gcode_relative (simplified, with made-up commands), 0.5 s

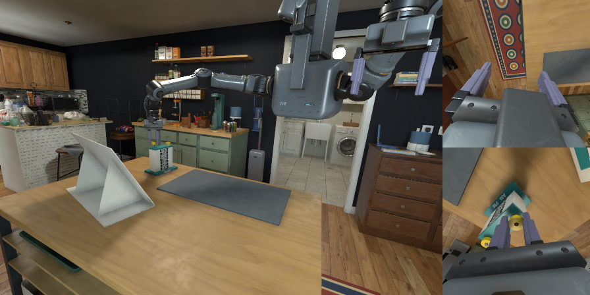R 534 -600 190, 0 -1 -100, 92 -40 0, 28. L 542 374 470, 0 0 -100, 0 -100 0, 94. Base. Camera 1086 425 432, -72 -66 -23, -68 73 5

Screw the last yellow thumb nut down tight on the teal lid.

T1 G91 G1 X0.3 Y0.4 Z-9.6 A0.0 B0.0 C0.0 S15.8
